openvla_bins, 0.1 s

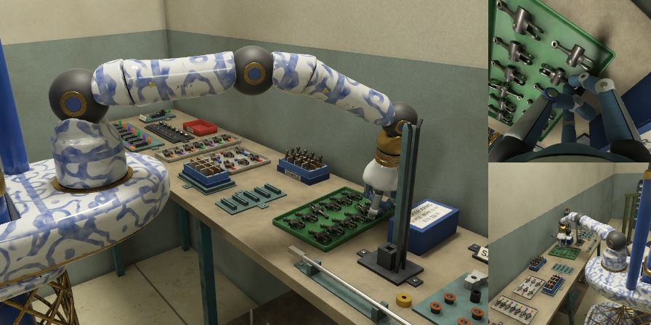R 308 120 1090, -6 84 54, 63 46 -63, 14, tips 0 28 100, 9 2 143, -8 2 143. Base. Camera 539, -4 -93 -37

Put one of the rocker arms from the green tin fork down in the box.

127 121 126 128 128 128 0 128 128 128 128 128 128 128 128 128 128 128 128
